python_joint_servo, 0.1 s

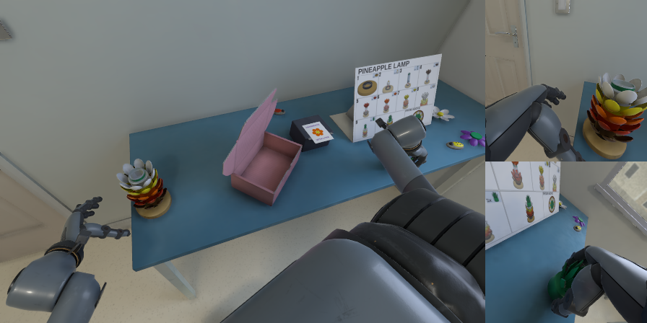R joints -22 43 30 80 12 -75 81, 212 -786 29, 0 0 -100, -32 -95 0, 56, tips 17 10 124, 27 83 125, 6 82 125, -16 82 121. L joints -2 35 -35 116 -1 -40 85, 538 91 85, 27 -63 -73, -95 -29 -10, 96, tips 17 19 119, 30 -112 120, 6 -114 121, -19 -113 118. Torso joints 651. Base. Head -35 50. Camera 113 -44 642, 53 -37 -77, -57 -82 0
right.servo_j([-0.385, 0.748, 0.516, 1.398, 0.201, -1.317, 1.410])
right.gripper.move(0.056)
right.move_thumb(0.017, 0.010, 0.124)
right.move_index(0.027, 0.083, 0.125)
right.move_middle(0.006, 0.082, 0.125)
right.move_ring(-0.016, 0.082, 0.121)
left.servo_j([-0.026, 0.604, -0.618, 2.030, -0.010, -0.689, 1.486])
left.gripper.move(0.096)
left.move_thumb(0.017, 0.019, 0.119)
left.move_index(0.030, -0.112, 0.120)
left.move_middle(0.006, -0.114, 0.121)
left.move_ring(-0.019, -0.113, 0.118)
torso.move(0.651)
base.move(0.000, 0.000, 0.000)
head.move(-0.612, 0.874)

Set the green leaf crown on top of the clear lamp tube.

right.gripper.move(0.038)
right.move_thumb(0.017, 0.019, 0.124)
right.move_index(0.026, 0.072, 0.125)
right.move_middle(0.006, 0.070, 0.125)
right.move_ring(-0.015, 0.070, 0.121)
left.move_thumb(0.016, 0.019, 0.118)
left.move_middle(0.006, -0.113, 0.121)
head.move(-0.609, 0.874)
